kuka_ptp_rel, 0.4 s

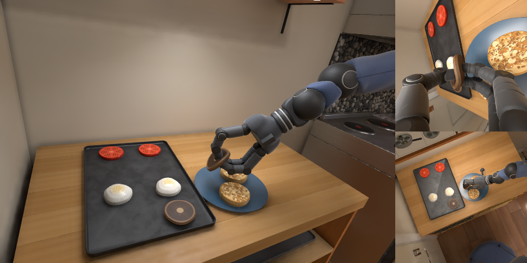R joints 68 74 -95 123 -24 -14 -103, 685 -274 965, 50 51 -71, -49 -50 -71, 1, tips 0 -16 159, 15 8 161, -15 7 161. Torso joints 829. Base. Camera 403 183 1282, 58 -71 -41, -72 -67 14

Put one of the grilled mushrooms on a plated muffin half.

PTP_REL {A1 -1.82, A2 4.95, A3 0.74, A4 -0.19, A5 2.02, A6 1.03, A7 -0.22}
GRIP(0.0)
